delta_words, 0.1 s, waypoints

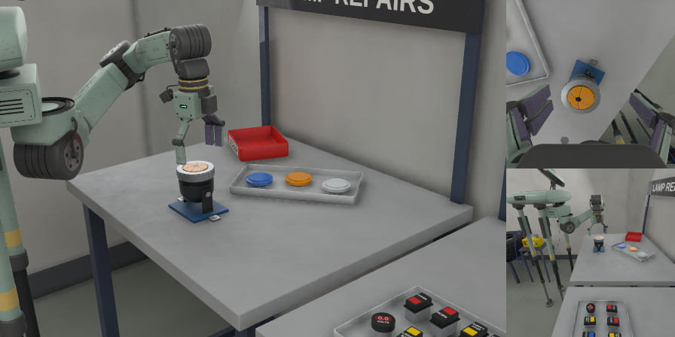R -134 466 1264, 1 100 0, -48 0 -88, 120. Base. Camera 615, -1 37 93, 100 3 0

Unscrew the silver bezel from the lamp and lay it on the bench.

R left 7 down 13 away 18 cw 5 B500500500
